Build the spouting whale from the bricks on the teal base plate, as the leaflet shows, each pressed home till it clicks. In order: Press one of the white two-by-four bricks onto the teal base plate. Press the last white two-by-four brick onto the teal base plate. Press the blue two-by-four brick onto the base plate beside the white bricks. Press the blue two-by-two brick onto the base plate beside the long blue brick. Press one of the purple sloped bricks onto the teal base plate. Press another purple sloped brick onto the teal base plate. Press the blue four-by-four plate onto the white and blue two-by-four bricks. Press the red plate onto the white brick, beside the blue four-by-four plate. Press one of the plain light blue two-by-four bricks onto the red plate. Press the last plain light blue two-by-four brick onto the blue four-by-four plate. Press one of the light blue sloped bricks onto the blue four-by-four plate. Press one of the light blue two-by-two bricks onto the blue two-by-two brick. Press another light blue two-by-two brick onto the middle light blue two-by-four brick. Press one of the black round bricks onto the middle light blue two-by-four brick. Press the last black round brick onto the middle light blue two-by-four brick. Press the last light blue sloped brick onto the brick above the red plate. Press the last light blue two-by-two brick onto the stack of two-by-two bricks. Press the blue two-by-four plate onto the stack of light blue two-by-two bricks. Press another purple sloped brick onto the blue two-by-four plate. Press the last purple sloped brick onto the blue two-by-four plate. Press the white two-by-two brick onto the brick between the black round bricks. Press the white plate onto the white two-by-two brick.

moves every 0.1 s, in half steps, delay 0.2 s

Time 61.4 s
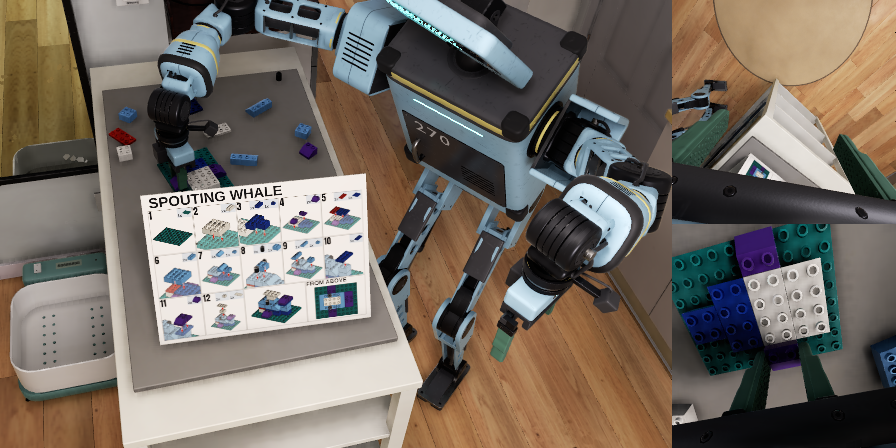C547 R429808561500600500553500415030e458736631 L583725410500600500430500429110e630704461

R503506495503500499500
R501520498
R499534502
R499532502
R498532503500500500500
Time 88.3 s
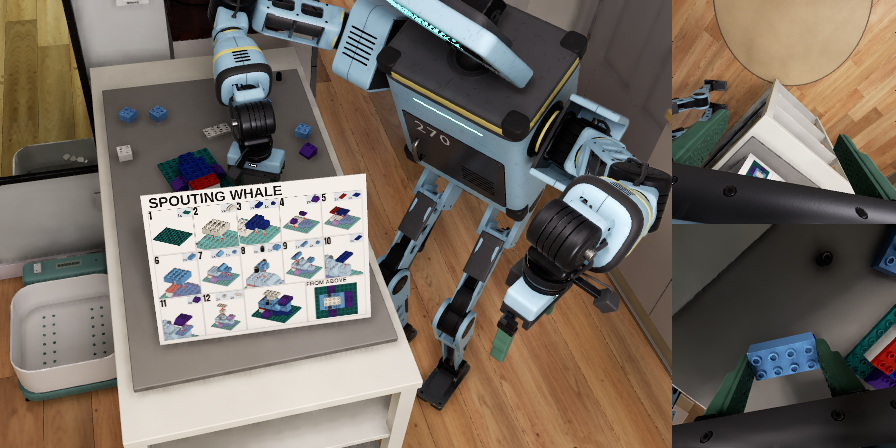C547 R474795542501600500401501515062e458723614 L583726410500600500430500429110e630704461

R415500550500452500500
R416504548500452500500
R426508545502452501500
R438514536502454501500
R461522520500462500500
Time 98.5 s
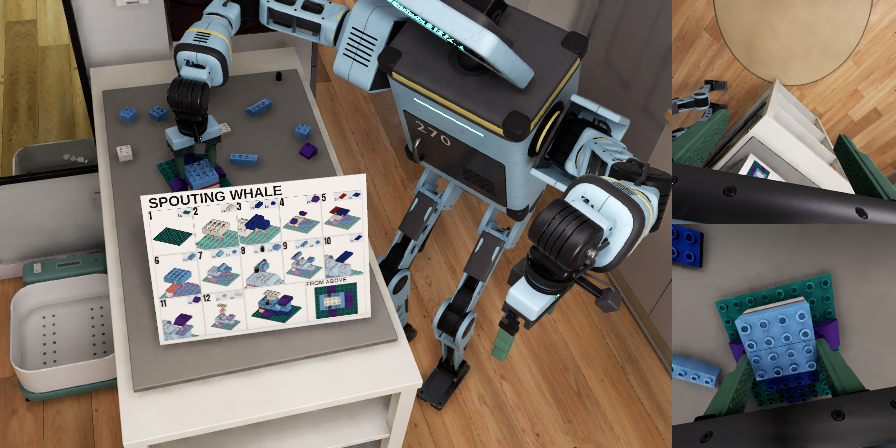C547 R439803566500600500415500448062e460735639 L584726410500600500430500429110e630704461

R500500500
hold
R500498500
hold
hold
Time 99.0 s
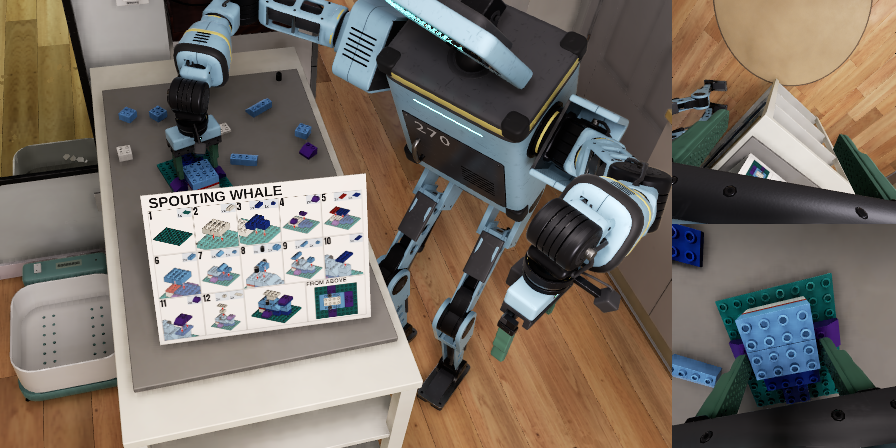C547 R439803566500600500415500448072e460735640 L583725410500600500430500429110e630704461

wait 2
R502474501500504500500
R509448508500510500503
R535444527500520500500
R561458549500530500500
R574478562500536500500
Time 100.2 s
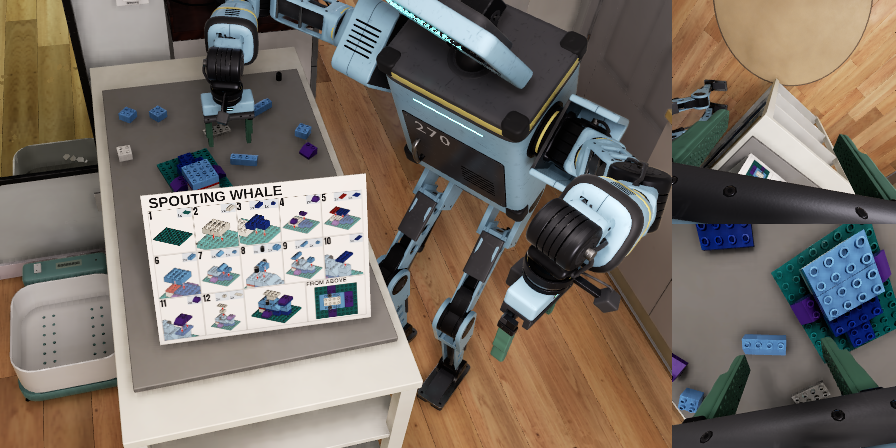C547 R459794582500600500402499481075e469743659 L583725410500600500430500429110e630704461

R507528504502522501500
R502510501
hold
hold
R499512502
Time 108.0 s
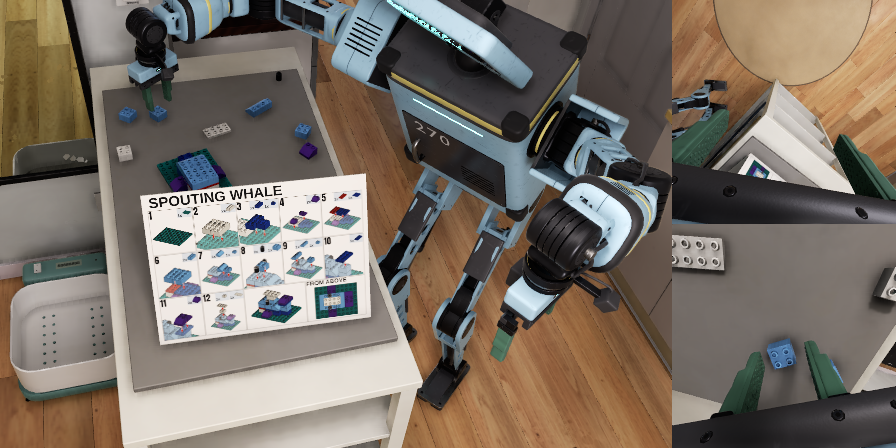C547 R407799620500600500436500423043e472747664 L583725410500600500430500429110e630704461

hold
hold
hold
hold
hold
hold
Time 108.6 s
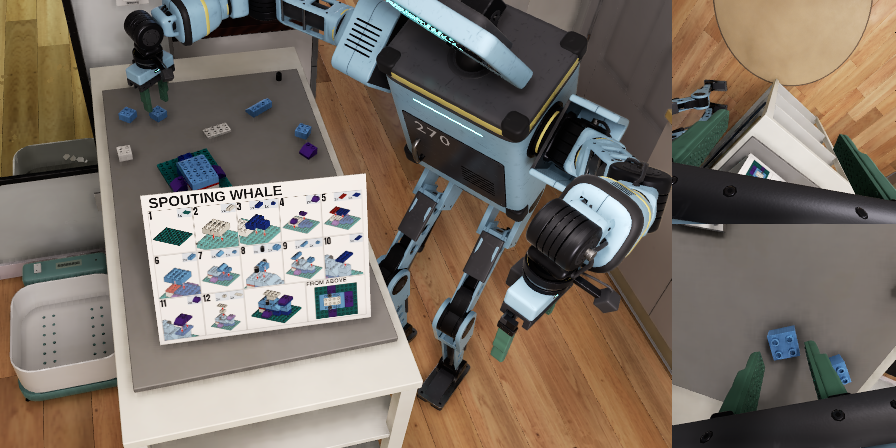C547 R406803623500600500440500420043e472747663 L583725410500600500430500429110e630704461

R501500498
hold
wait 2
R500518500
R499534502
R499536502
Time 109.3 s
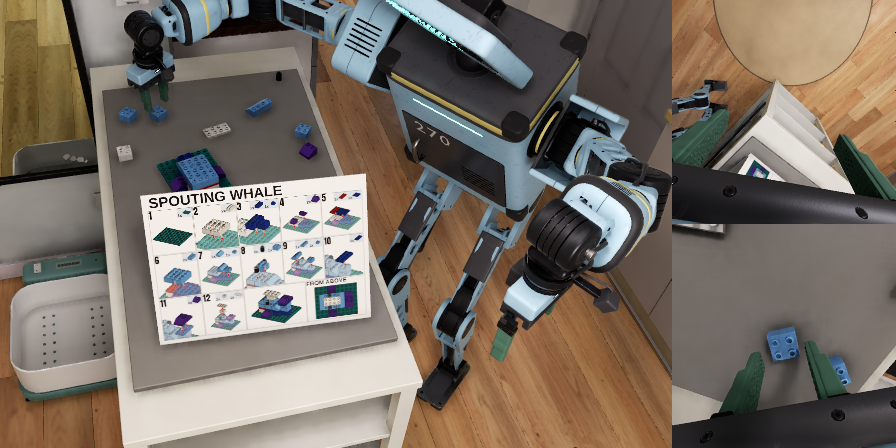C547 R406804623500600500440500420043e472747663 L583725410500600500430500429110e630704461

R500526500
R500514500
hold
hold
R500500500502500501460
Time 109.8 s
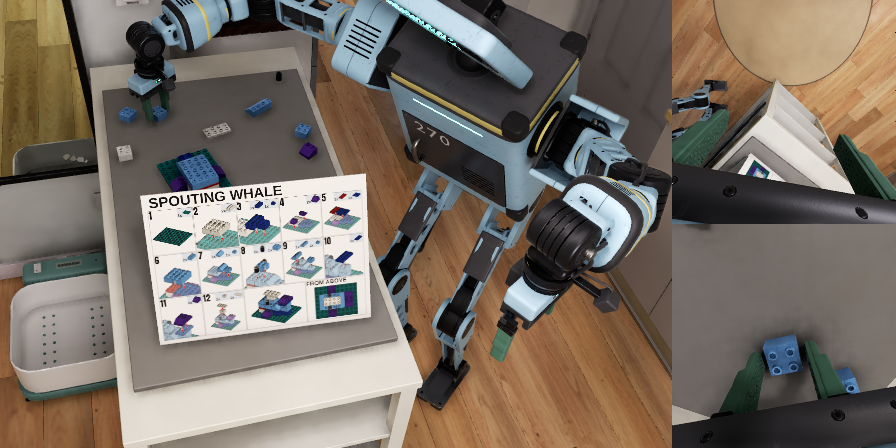C547 R406811623501600500440500420043e471747663 L583725410500600500430500429110e630704461

R500500500502500501460
R500500500500500500461
hold
hold
hold
R500474500
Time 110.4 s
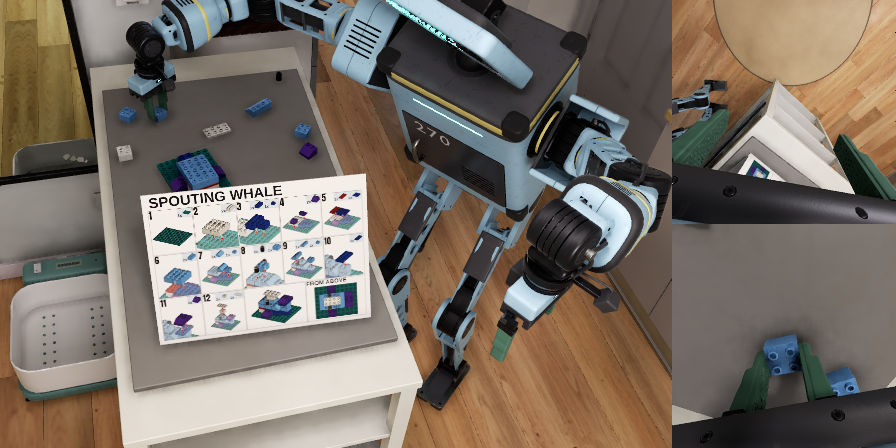C547 R406811623500600500440500420030e471747663 L583725410500600500430500429110e630704461

R502446497500502500500
R511426479500508500500
R523424460500514500500
R534436436500518500500
R544460421500518500500
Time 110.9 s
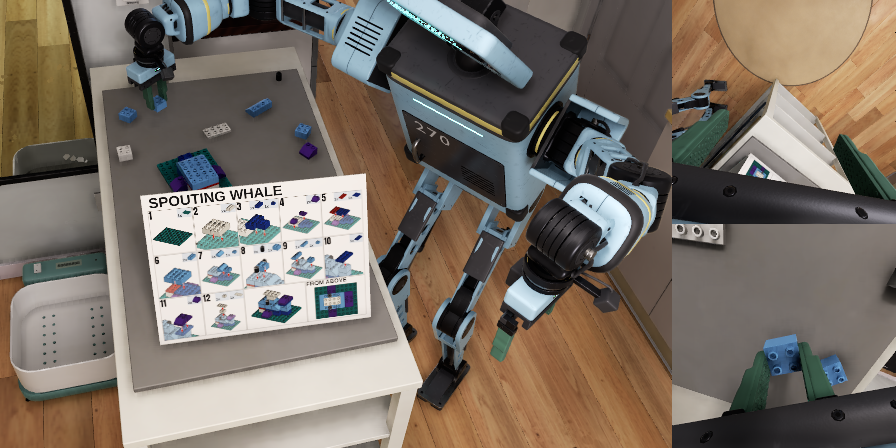C547 R408799620500600500437500422030e472747664 L583725410500600500430500429110e630704461

R550476411500518500500
R554488409500518500500
R552494408500520500500
R551496409498520499500
R549502417498518499500
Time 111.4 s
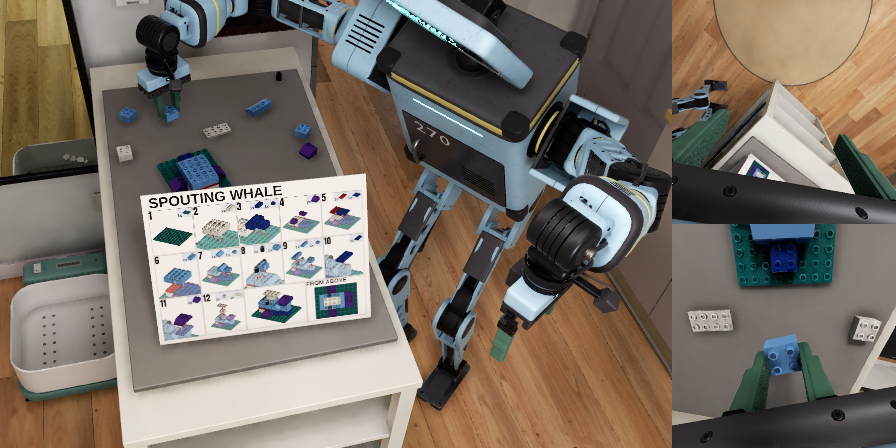C547 R420790598499600501425500434030e469742659 L583725410500600500430500429110e630704461

R543510430500518500500
R528520454500516500500e487492475
R512526477498512499500
R502520494
hold
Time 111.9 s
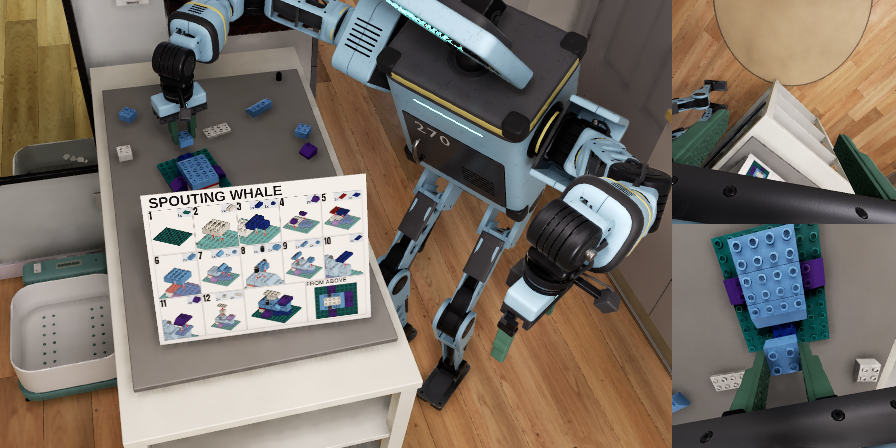C547 R431793580500600501415500447030e464735650 L583726410500600500430500429110e630704461

hold
R500500500
R500502500
R499508502500502500500
R497518505
R498530503
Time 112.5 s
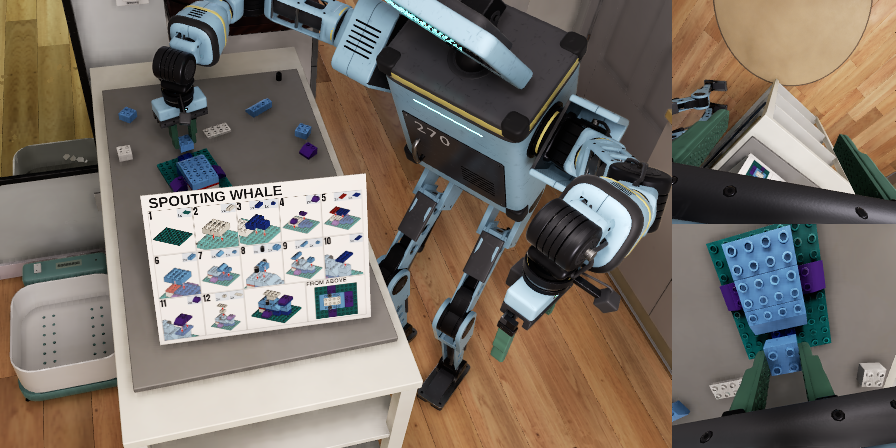C547 R431795579500600500414500449030e464736649 L583725410500600500430500429110e630704461

R499538502
R503532499
R504520498
R503512499
R500508500
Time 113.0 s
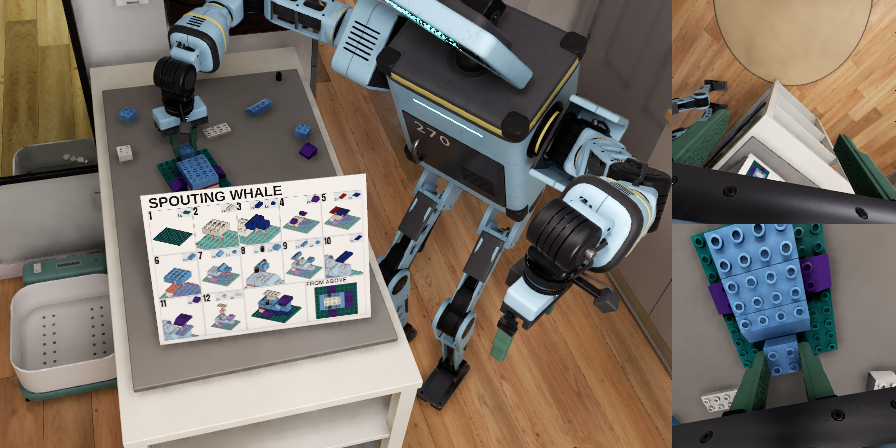C547 R431803580500600500414500449030e463737649 L583726410500600500430500429110e630704461

R497504498
R495506497
R496520500
R499534502
R501532503
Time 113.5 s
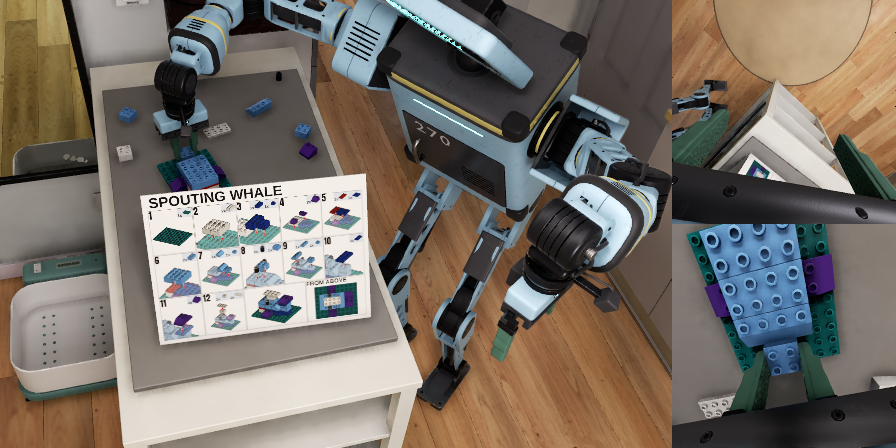C547 R431804579501600500414500449030e463737648 L584725410500600500430500429110e630704461

R501532503502500501500
hold
hold
R501518503
R501506503502500501510
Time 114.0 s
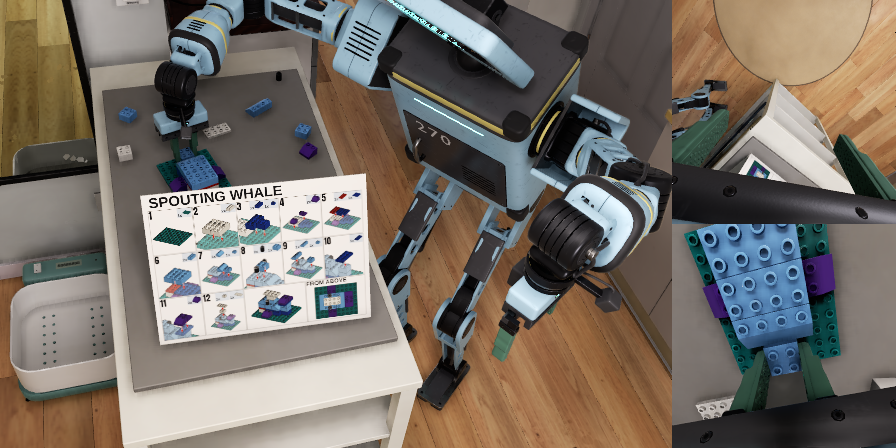C547 R430805579500600499414500449030e463737648 L584726410500600500430500429110e630704461

R501502503
R500498500
hold
hold
hold
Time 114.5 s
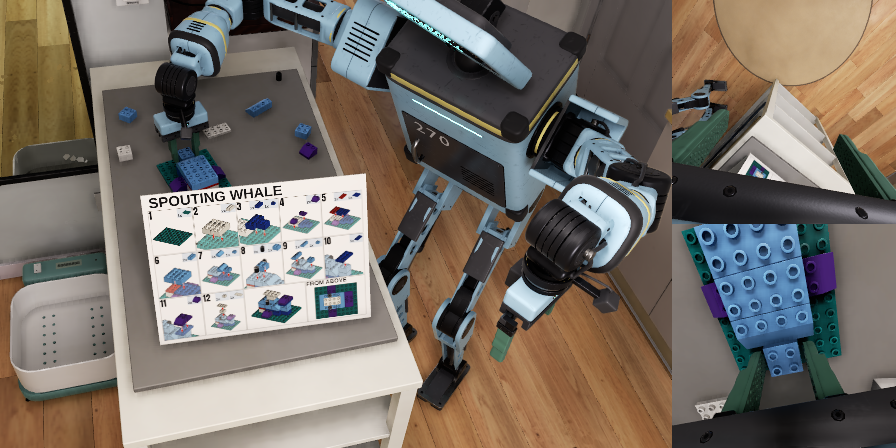C547 R430805580500600500414500449040e463737649 L583725410500600500430500429110e630704461

hold
R500498500
R500484500
R499458502
R482446517501494498503
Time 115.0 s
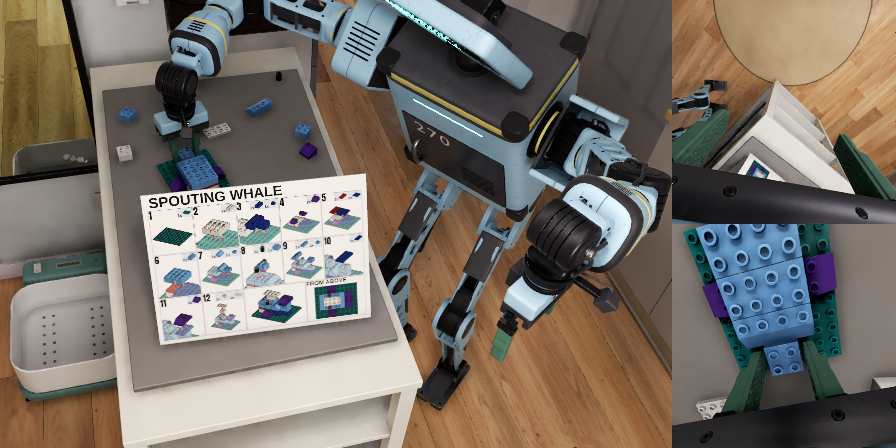C547 R431805580500600500414500449040e463737649 L583725410500600500430500429110e630704461

R457450541501482498500
R435468560500476500500
R426490571500474500500
R421504575500474500500
R421510575500474500500
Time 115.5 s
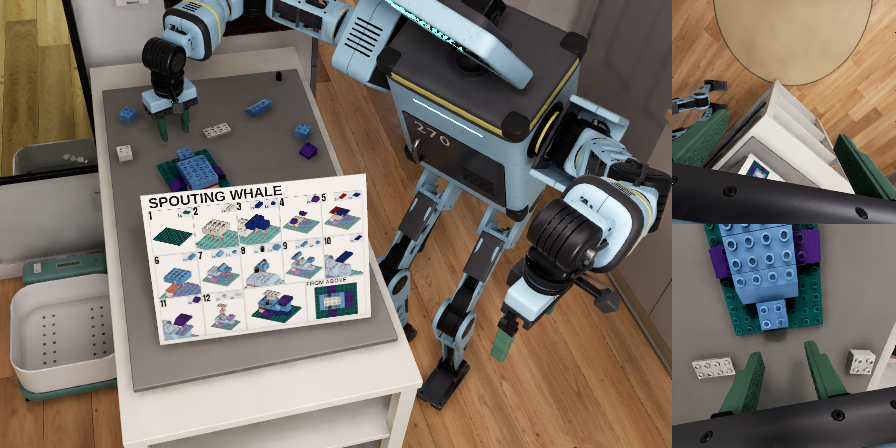C547 R422793587500600500420500440043e465737652 L583725410500600500430500429110e630704461

R420510577500472500500
R421512575500472500500
R423516572502474501500
R429524566502474501500e482498465
R442530553502474501500e482506465
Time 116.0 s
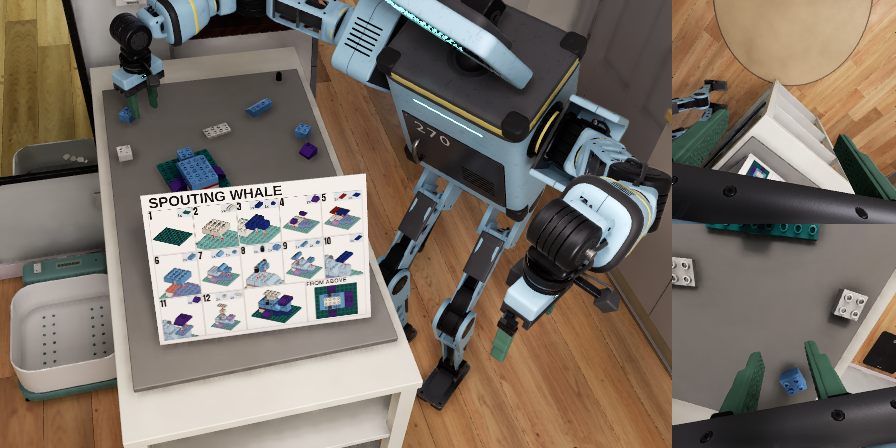C547 R401795608501600499437500422043e465737652 L583725410500600500430500429110e630704461

R460536536502474501500
R479530518499478502500
R491518506
hold
R500500500502500501500
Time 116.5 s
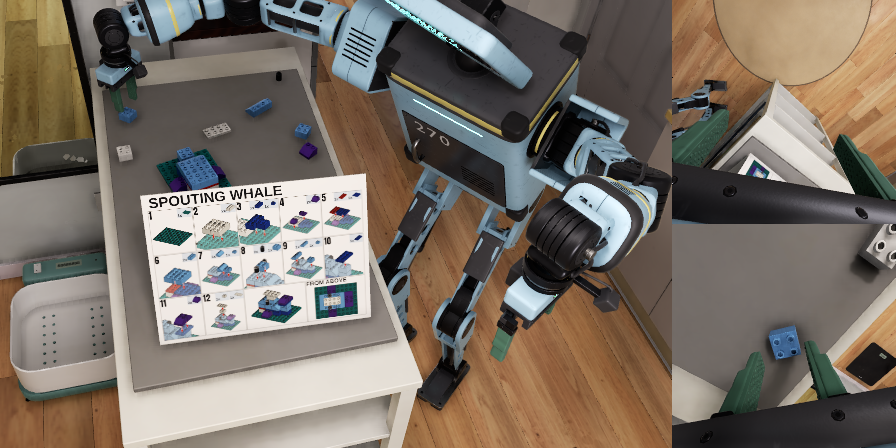C547 R388803620500600500457500410043e461738643 L583725410500600500430500429110e630704461

hold
R500500500
hold
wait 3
R500518500
R498534499
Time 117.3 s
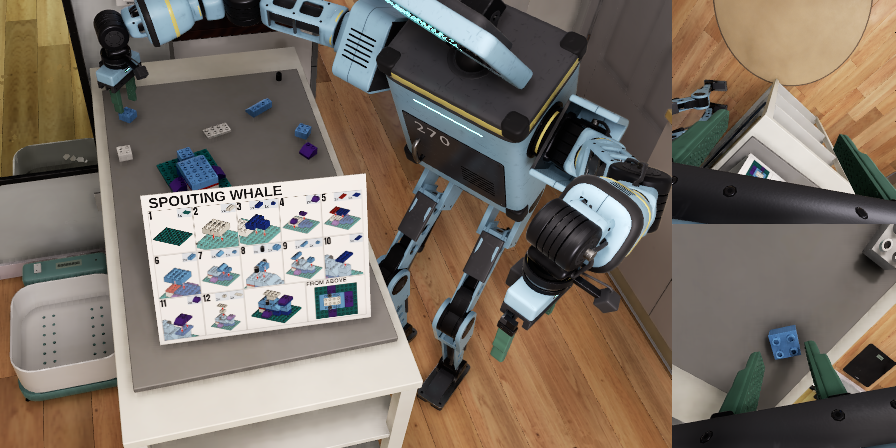C547 R388803620500600500458500409043e461738643 L583725410500600500430500429110e630704461

R497536501
R498528499
R501516498
R500506500500502500500
hold
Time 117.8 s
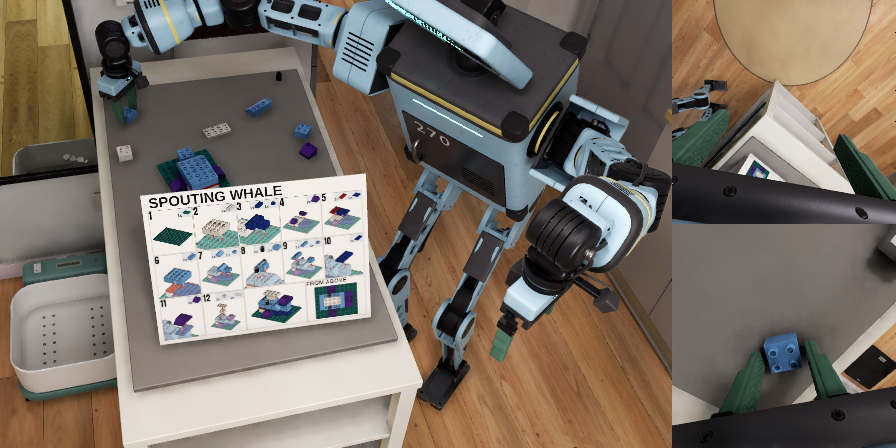C547 R387811620500600500458500409043e460740642 L583725410500600500430500429110e630704461

R500500500500500500460
R500500500500500500460
R500500500500500500460
hold
hold
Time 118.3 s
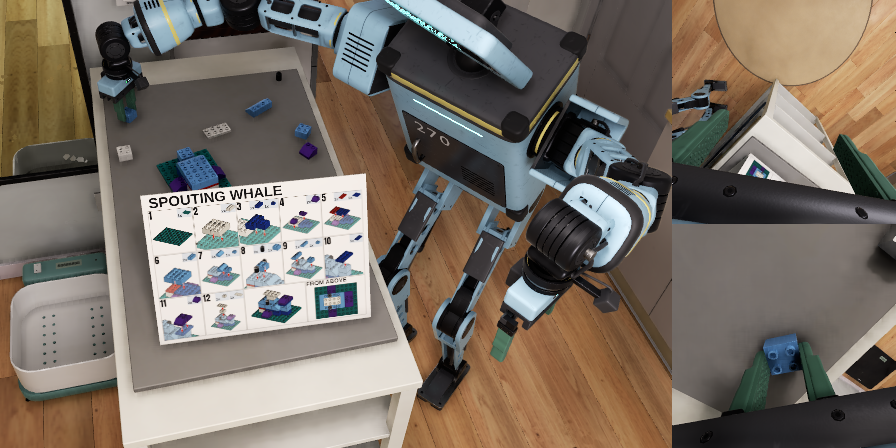C547 R387811620500600500457500410030e460740641 L583725410500600500430500429110e630704461

hold
R500472500
R503444495500502500500
R517428480500508500500
R534426465500516500500
R551442447500520500500
R565462432501522498500
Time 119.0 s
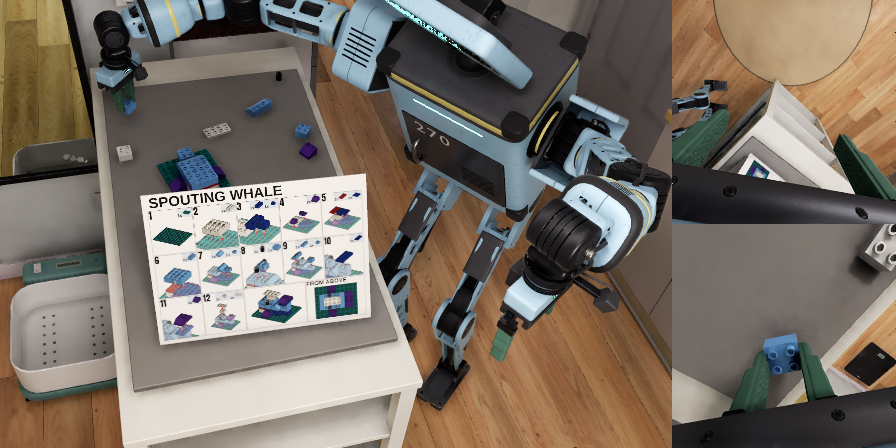C547 R390799617499600500453500412030e462736646 L583725410500600500430500429110e630704461

R572480422501522498500
R575490420498520499500
R575496420498520499500
R574498422498522499500
R574496422500522500500
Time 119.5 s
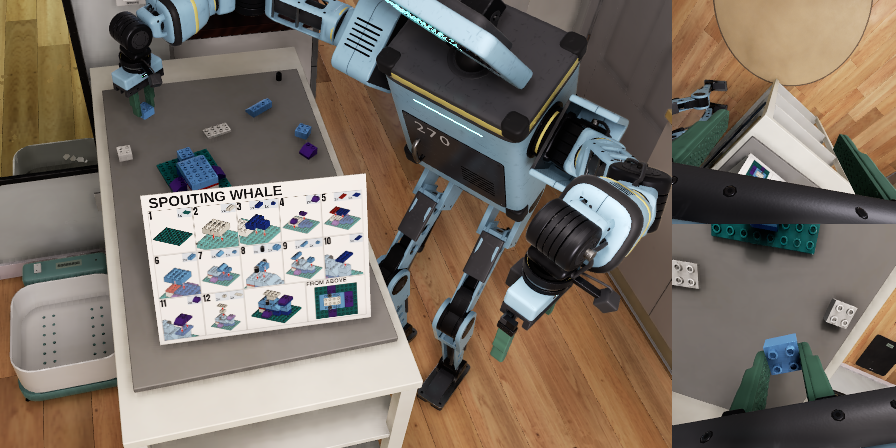C547 R406791600499600501439500421030e465736651 L583726410500600500430500429110e630704461

R574496422500520500500
R575496420498520499500e490486475
R572498422499522497500e488484466
R567504429499522497500
R556510439500520500500
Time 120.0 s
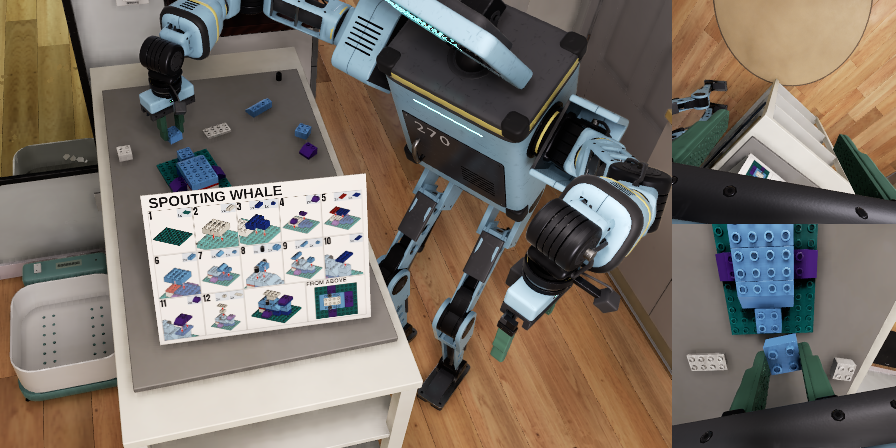C547 R426790579499600500424499434030e463733647 L583725410500600500430500429110e630704461

R538522460500516500500
R519528481498512499500
R506522494498508499500
hold
hold
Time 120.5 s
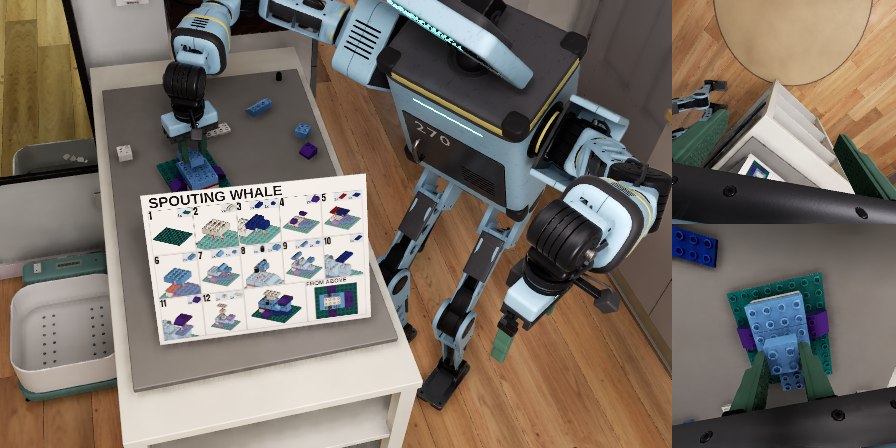C547 R439794566500600500415500448030e461729639 L583726410500600500430500429110e630704461

hold
R499502502
R501506503
R502512504
R502512501
R499508502
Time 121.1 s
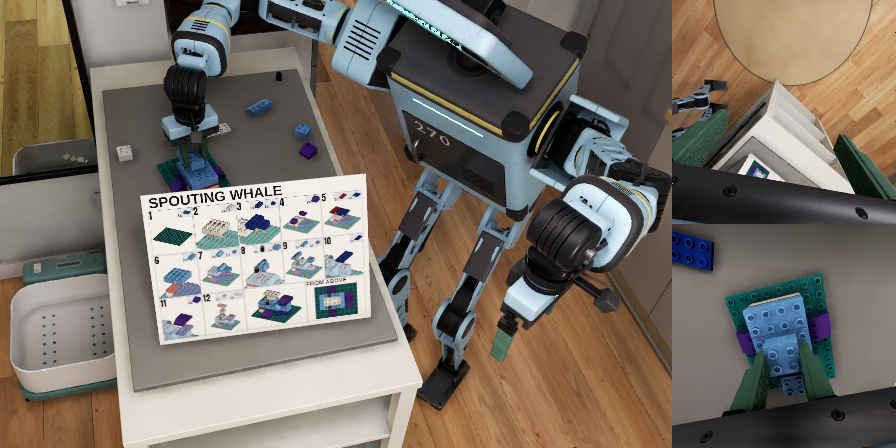C547 R439796566500600500414500449030e461730639 L583725410500600500430500429110e630704461

R496504502
R496502500
R497502498
R500502496
R504506498
